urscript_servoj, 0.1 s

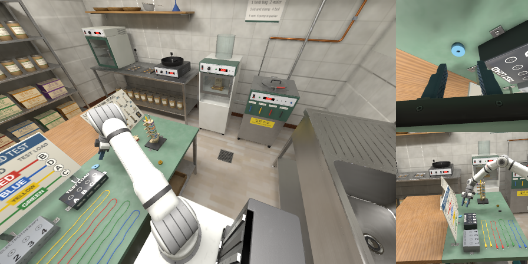R joints 25 57 74 45 52 -109, 730 -176 97, 33 46 -83, -81 58 0, 43. Torso joints 520. Base. Head -68 43. Camera -44 73 777, 28 -68 -68, -93 -38 0
servoj([0.4354, 0.9910, 1.2986, 0.7813, 0.8991, -1.9002])
rq_move(154)
set_torso([0.520])
set_base([0.000, 0.000, 0.0000])
set_head([-1.1835, 0.7427])

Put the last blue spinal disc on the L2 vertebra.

servoj([0.3926, 1.1056, 1.1304, 0.7516, 0.9646, -1.8992])
